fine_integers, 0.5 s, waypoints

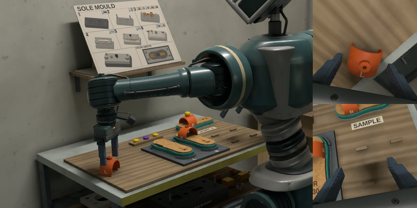R 401 -210 128, 57 0 -82, 0 -100 -1, 80. L 456 335 70, 0 0 -100, -50 87 0, 80. Base. Camera -908 1208 661, 76 -60 -25, -63 -77 -4
40096,-21017,12755,-29954,83,-9319,7969,45627,33521,7033,8144,-30307,-61,8030,0,0,0

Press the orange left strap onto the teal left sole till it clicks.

40123,-20978,12716,-29954,82,-9319,7969,45751,33507,4045,8140,-30328,-53,8030,-60,-10,-1
